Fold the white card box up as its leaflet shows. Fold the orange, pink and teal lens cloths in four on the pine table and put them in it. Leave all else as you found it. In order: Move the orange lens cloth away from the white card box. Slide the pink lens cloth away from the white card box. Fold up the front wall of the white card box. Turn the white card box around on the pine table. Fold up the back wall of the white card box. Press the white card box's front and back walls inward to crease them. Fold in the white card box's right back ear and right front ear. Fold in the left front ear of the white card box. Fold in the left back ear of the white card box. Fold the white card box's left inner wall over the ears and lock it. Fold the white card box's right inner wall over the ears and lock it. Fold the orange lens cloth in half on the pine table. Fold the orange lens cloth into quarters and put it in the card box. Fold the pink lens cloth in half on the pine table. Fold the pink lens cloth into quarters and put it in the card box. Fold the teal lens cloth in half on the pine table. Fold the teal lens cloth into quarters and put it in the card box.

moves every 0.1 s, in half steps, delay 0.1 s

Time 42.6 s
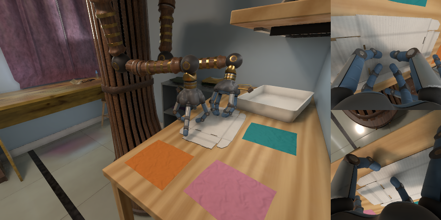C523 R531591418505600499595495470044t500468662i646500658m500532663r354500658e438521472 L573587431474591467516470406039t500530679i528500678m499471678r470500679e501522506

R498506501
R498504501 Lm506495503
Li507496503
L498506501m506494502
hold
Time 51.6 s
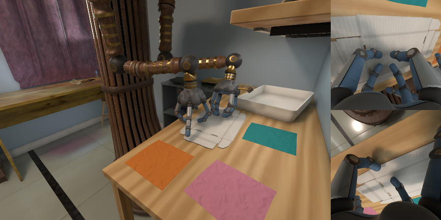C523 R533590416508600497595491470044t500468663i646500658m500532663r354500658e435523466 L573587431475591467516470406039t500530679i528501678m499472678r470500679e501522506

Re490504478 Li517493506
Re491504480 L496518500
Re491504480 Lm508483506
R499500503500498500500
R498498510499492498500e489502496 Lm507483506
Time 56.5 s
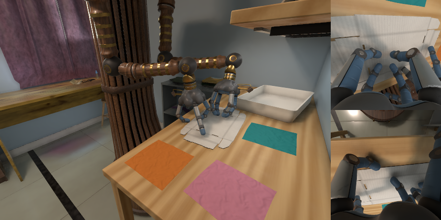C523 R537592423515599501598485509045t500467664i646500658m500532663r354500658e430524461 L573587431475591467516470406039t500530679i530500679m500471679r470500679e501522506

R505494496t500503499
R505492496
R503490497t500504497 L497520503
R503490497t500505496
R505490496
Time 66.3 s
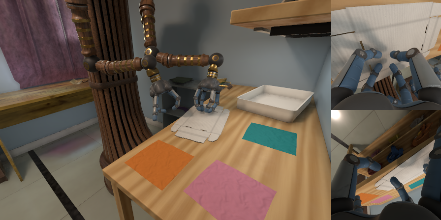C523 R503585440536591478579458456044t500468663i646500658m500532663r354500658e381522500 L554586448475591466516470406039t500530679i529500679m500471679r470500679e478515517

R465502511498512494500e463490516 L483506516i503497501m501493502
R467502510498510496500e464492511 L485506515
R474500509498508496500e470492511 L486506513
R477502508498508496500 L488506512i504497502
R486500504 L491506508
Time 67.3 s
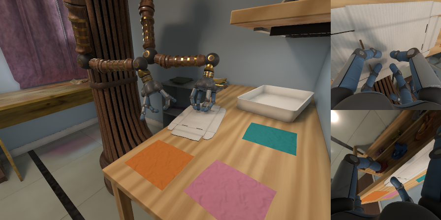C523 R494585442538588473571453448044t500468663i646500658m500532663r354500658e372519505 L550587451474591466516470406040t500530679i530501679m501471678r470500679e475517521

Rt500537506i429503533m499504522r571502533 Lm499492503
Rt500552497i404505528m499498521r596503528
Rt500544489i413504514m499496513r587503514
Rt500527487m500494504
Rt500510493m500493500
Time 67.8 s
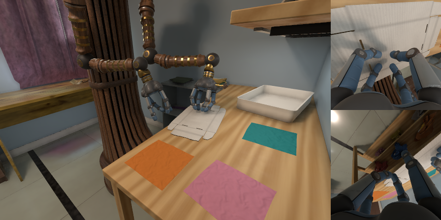C523 R494585443538588473571453448000t500524663i548505692m499535689r452503692e372519505 L550587451474591466516470406040t500530679i530500679m501471678r470500679e475517521

Rt500502498i490500497m500495499r510500497 Lm499492504
Rt500494505i491499490m500489490r509499490
Rt500488509i489497471m501492471r509497471
Rt500483512i499496452m501499451r501497451 Li504495501
Rt500476516i511496453m501505451r490498453 Lm498491503
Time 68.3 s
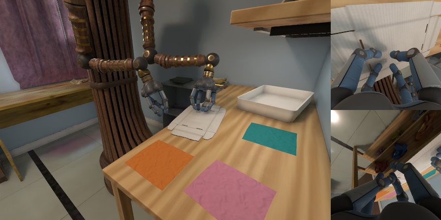C523 R494585443538588473571453448000t500526661i520503671m499532677r479502671e372519505 L550586451474591467516470406039t500530679i530500679m501471679r470500679e475517521

Rt500476515i515498471m500499462r488499475
Rt500485508m500503487
Rt500494503m500503496r495499497
Rt500498502m500501498r497500497 Lm498491504
L497508503i504497502
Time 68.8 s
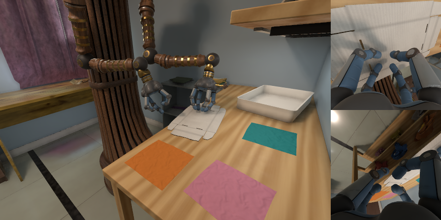C523 R494585443538588473571453448015t500500678i534500632m500535634r467500634e372519505 L550587451474591467516470406040t500530679i530499678m500471679r470500679e475517521

L497512503
L497514503
L496516502m499490504
Li505496503
Lm500488505
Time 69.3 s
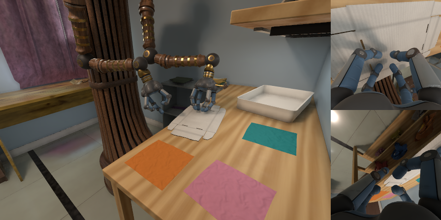C523 R494585443538588473571453448015t500500679i534500632m500535632r466500632e372519505 L551587451475591467516470406038t500530679i528501678m498472678r470500679e475516521

L494516501i506495504m501488505
Li507495504
Li508495504m502487505
hold
Li509495504m503486505
R503500501
R513502499504496498500 Li510495504m504486505
R522506499505494496500 Li510495504
R526510500507494495500 Lm504485506
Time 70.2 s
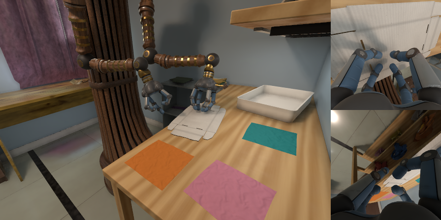C523 R496586442539588474572453449015t500500679i534500632m500535632r466500632e374520503 L550587451475591467516470406039t500530679i528500678m499471678r470500679e475517521

R529512501508492494500 Li510495504
R533512501508492494500 Li511495505m504485506
R532516504508490494500
R531518502508490494500 Lm504485506
R529520503510492493500 Li511495505m505485506
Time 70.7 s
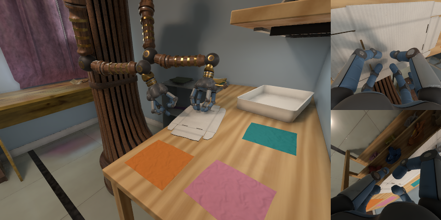C523 R504590443545588484573453451015t500500679i534500632m500535632r466500632e379522497 L550587451475591467516470406039t500530679i529500678m499471678r470500679e475517521

R530520504508492494500 Lm505484506
R527524506506494498500 Li512495505
R525530507 L494516502
R522526506
R522514501
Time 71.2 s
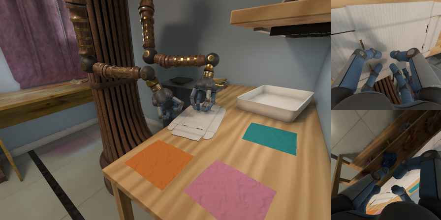C523 R512597444548587491575454452015t500500679i534500632m500535632r466500632e384524492 L550587451475591467516470406040t500530679i529499679m500471679r470500679e475517521

R521504498
R522498495 Li512496505
R517496493 Lm505484506
hold
R500500500 Li512497505
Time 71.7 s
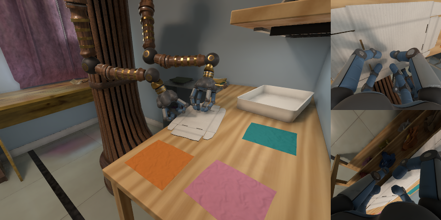C523 R517598443548587491574454452015t500500679i534500632m500535632r466500632e387525488 L550587451475591467516470406040t500530679i529499679m500471679r470500679e475517521

hold
hold
R502496499 L497518503
R502494499501500497500
R503492501
R503492501 Li513498504m505483505
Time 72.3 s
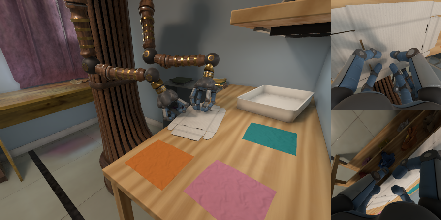C523 R518597443549587491574453452015t500500679i534500632m500535632r466500632e387525488 L550586451475591467516470406039t500530679i529499679m500471679r470500679e475517521

R503490501500498500500
R500488500
R500488500 Lm504483506
R498488501 Li513498505
R498486501
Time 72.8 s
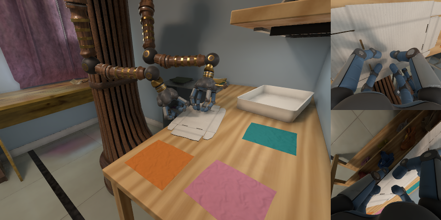C523 R518594443549587492574453452016t500499680i534500632m500535632r466500632e387525488 L550587451475591467516470406039t500530679i530500678m500471678r470500679e475517521

R498486501t500501499
R500488500 Lm504482506
R502488499t500503498
R501488497t500505497 Li513498506
R500488496
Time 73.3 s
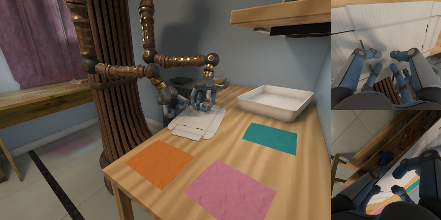C523 R518592442549587492574453452020t500495681i534500632m500535632r466500632e387525488 L550587451475591467516470406039t500530679i530500678m500471678r470500679e475517521

R499488494t500507496
R499490494 Li513499506
Rt500508496
Rt500509495 Li514499506
hold
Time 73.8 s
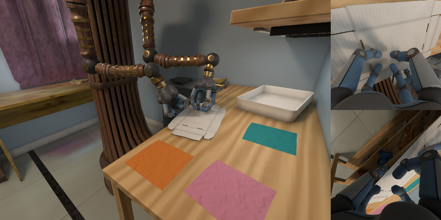C523 R518591442549587492574453452021t500495681i534500632m500535632r466500632e388525488 L550587451475591467516470406040t500530679i529500679m499471679r470500679e475517521

Rt500511494 Lm505482506
Li515498505
Rt500511494
Rt500512494 L495520504i515497505m506481507
Rt500512493
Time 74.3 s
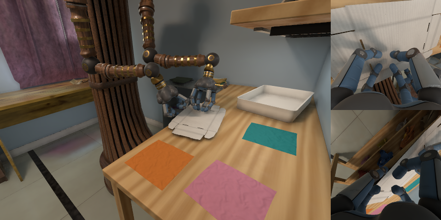C523 R518591441549587492574453452018t500498680i534500632m500535632r466500632e387525488 L550587451475591467516470406039t500530679i529501679m500471678r470500679e475517521

Rt500512493 L497522503
R500494500 Li515496505
hold
Rt500510494 Lm506480507
Li515495506
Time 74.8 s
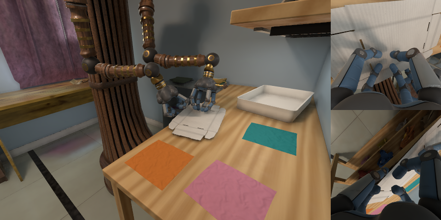C523 R518591441549587492574453452015t500500679i534500632m500535632r466500632e388525488 L550587451475591467516470406039t500530679i529501679m500471679r470500679e475516521

Lm506479507
hold
R501494497
R503492497 Li516494506m506479507
R502490495
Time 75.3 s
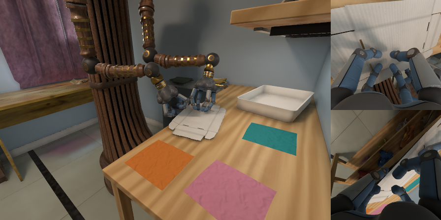C523 R518590441549587492574453452015t500500679i534500632m500535632r466500632e388525488 L550587451475591467516470406039t500530679i529501679m500471679r470500679e475516521

R504490494t500510493 Lm506478507
R505488496 Li516494505
R505486496
R503486497 L496524506
R503486497t500512493 Li516493506
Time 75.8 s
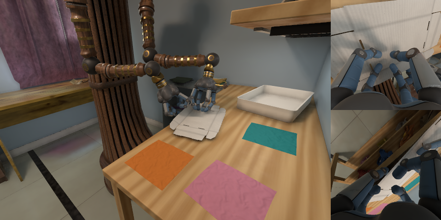C523 R519588440549587492574453452016t500499679i534500632m500535632r466500632e389525487 L550587451475591467516470406039t500530679i530501679m500471679r470500679e475517521

R504484498 Lm506477507
R504484498
R504486498t500512493
R506486498t500512493 Lm507476507
R505486496 Li516492506
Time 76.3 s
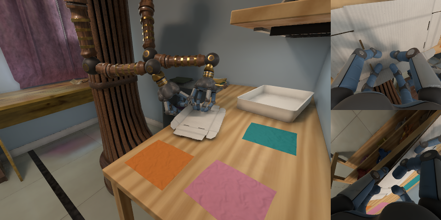C523 R520586439549587492574453452017t500499680i534500632m500535632r466500632e390525486 L550586451475591467516470406039t500530679i530501679m500471679r470500679e475517521

R503488497t500513492
hold
hold
Rt500514491 Lm507475507
hold
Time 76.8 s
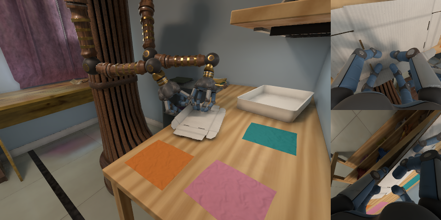C523 R520585439549587492575453452016t500499679i534500632m500535632r466500632e390525485 L550586451475591467516470406039t500530679i530501679m500471679r470500679e475517521

Li516491506
hold
hold
Lm507475507
hold
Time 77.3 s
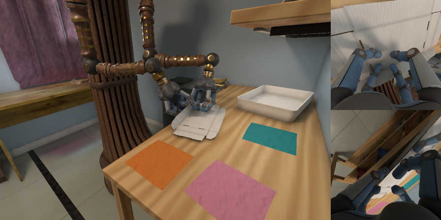C523 R520585439549587492575453452015t500501678i534500632m500535632r466500632e390525485 L550586450475591467516470406039t500530679i530500679m500471679r470500679e475517521

Lm507474507
hold
hold
hold
Rt500511493 Li516491506
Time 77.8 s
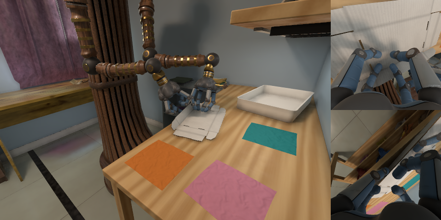C523 R520585439549587492574453452014t500501678i534500632m500535632r466500632e390525485 L550586450475591467516470406040t500530679i530500679m500471679r470500679e475517521

hold
R504494498
R506492498497502499500 L497524508
R506490498 Lm507474506
R506490498
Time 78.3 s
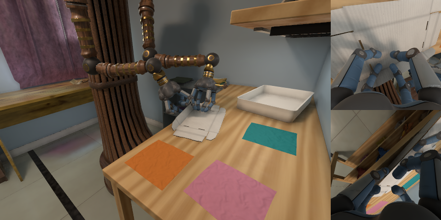C523 R521585439549587491574453452015t500501678i534500632m500535632r466500632e390525485 L550586450475591466516470406040t500530679i530500679m500470679r470500679e475517521

R507490497
R509490496t500510493
R508490494
R509490496t500510494 Li516492505m507477507
R509492496t500511493
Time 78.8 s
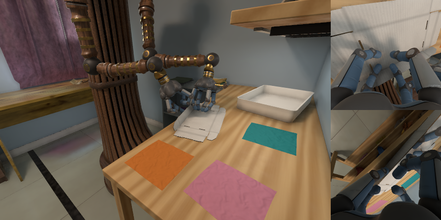C523 R523583437549587491574453452015t500500678i534500632m500535632r466500632e392525483 L550586450475591466516470406042t500530679i530500679m500468679r470500679e475517521

R509492496
R507492497t500510494 Li515492505
R507492497t500510494 Lm507478507
R510494498 Li514493505
R508496499t500510494
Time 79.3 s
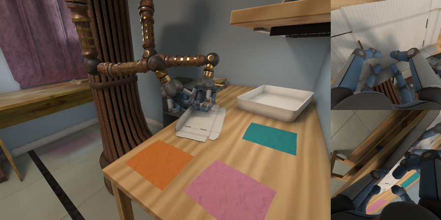C523 R525582436549587491574453452014t500501678i534500632m500535632r466500632e394525482 L550586450475591466516470406041t500530679i531500679m500469679r470500679e475517521

Lm507478507
Rt500509495 Lm507479507
Rt500508495 Li513493505
hold
Rt500507495
R493500503t500507496
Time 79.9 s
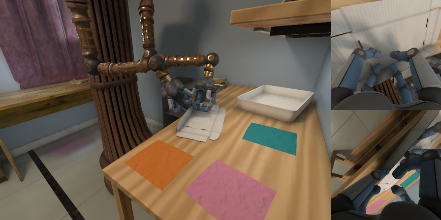C523 R525582436549587490574453452013t500502678i534500632m500535632r466500632e394525481 L550586451475591466516470406041t500530679i531500679m500470679r470500679e475517521

R483500507t500506496 Li512493505
R479502511t500505497
R476504515498500501500t500503498 Lm507479508
R474504520496502500500t500501500
R473502523495506498500t500499500 Li511492505
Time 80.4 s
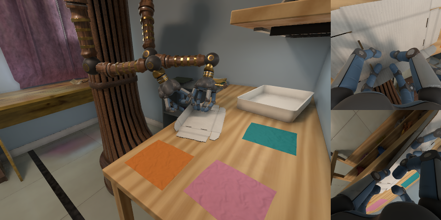C523 R520582439550586489573452452008t500507675i534500632m500535632r466500632e389525487 L550586451475591467516470406040t500530679i531501679m500471679r470500679e475517521

R471502528495508498500t500495503
R471498528492506497500t500494503 Lm506478507
R469496529492506497500t500495503 L495524504i511491504
R469492529492508497500 Lm506478506
R469492529493508499500 Li510491503
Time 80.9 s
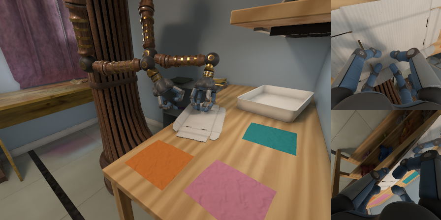C523 R511581446551584480569447451015t500500679i534500632m500535632r466500632e378522497 L550586451475591467516470406040t500530679i531501680m500471680r470500679e475516521

R471490530492508497500
R471488528492508497500
R470486526494506496500
R472484525495506498500e462488514 Li509491503m506478506
R474484524493506499500e465490509
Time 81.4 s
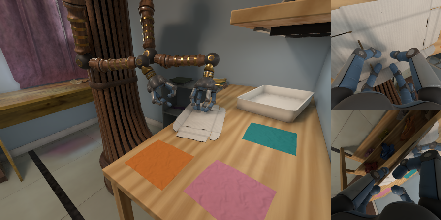C523 R503577453551581472564442450015t500500679i534500632m500535632r466500632e368518505 L550586451475591467516470406040t500530679i531500679m500470679r470500679e475516521

R477484523492506497500
R479484522495506498500 L496522506i508491503
R482484519495504498500e477488512
R487486514495504498500e479492502
R491492508e488496498
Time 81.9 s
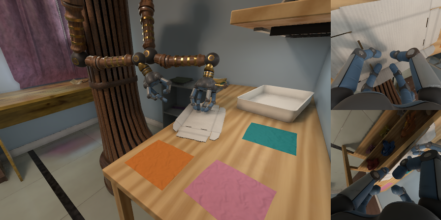C523 R498573458552578465560438450015t500500679i534500632m500535632r466500632e361515509 L550586451475591467516470406040t500530679i531500679m500470679r470500679e475516521

L496524506i507491503
Lm505479506
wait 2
Li507491503
Li507491504
R501502502
hold
Li507491504
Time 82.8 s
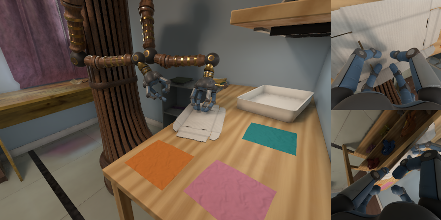C523 R498573459551578465560438450015t500500679i534500632m500535632r466500632e361515508 L550587451475591467516470406041t500530679i530500679m499470679r470500679e475516521

Li507491503m507480506
hold
L499502503500500500500
L495504504501500502500m508480507
L494506507500500504500
L494500507m505485505
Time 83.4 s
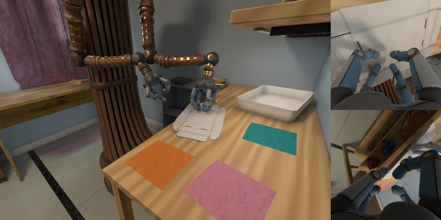C523 R498573458551578465560438450015t500500679i534500632m500535632r466500632e361515508 L550585450475591467516470406045t500530679i533495681m503466681r470500679e475517521

L495498504i502497501m503486504
L497500503i501498500m502489503
Li496506498m501492502
Li495508497m500495501
Li495507498m499497501
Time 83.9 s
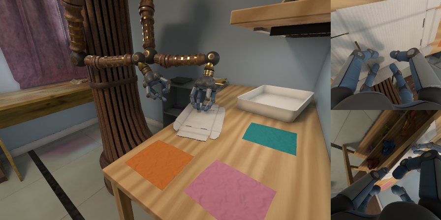C523 R498573459551578465560438450015t500500679i534500632m500535632r466500632e361515509 L550585451474591467516470406048t500530679i532496680m504462682r470500679e475516521

R498500501 L498502501499502498500t500505500i502503499m498493500r495500500
R496500500500498500500 L499500498501506497500t500511500i509501500m497487499r489500500
R494500501499498498500 L500498496500508496500t500516500i515501500m497480498r484500500
R494500501499498498500 L502496495500510496500t500517500i518501500m498476497r482500500
R494500501499496498500 L501496493502512495500t500517500i519500500m499474496r481500500
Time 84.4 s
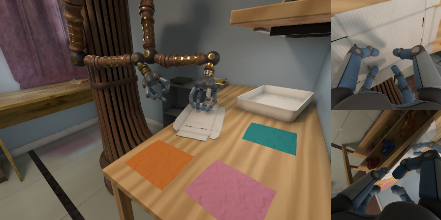C523 R497573458552578465561437451015t500500679i534500632m500535632r466500632e359515509 L550584450475592469510470405080t500546679i544500679m500446680r456500679e476516520

R493500499499496498500 L501496493501514493500t500517500i519500500m500474496r481500500
R491502499497496499500 L503496492501514493500t500518500i519500500m500474496r481500500
R491502499497496499500 L503496492501514493500t500518500i519500500m500476497r482500500
R491500499498496496500 L502496488501516493500t500518500i519500500m501481499r482500500
R491500499498494496500 L502496488501516493500r487500500
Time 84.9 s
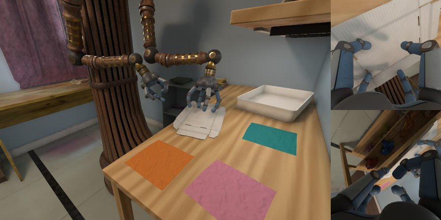C523 R495573458555576466561435454015t500500679i534500632m500535632r466500632e356513509 L551583447476594474495472404142t500574679i573500679m499412675r428500679e477515518

R491500499 L502496488501516491500m501495502
R491500499497496499500 L500496489502518490500m501502502
R490502498497494497500 L501496491502518490500m500511503
R490502498498494496500 L500496489501518491500m500513503
R489500500498494496500 L501498491502520490500m500510502
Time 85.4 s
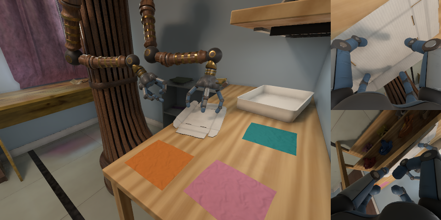C523 R493573457558574468562433459015t500500679i534500632m500535632r466500632e352512508 L552583444480596479477475406146t500580679i580500679m500415678r421500679e479514516

R488500498497494497500 L500498489502520490500
R490500498 L499496487502520490500
R490500498499494498500 L498496490502520490500
R489500500498494496500 L498498490502520490500
R489500500497494497500 L498498490502520490500
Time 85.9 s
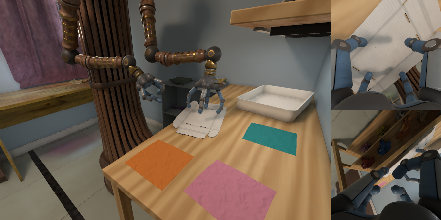C523 R491574457562572470563431463015t500500679i534500632m500535632r466500632e347511507 L552582441486598485456480412141t500580679i580500679m500420679r421500679e479514515

R488500498497494497500 L496498491502520490500
R491500499498494496500 L496498491502520490500
R490500498498494496500 L495498493502520490500
R489500500497494497500 L494498492502522490500
R488500498497494499500 L494500492502520490500
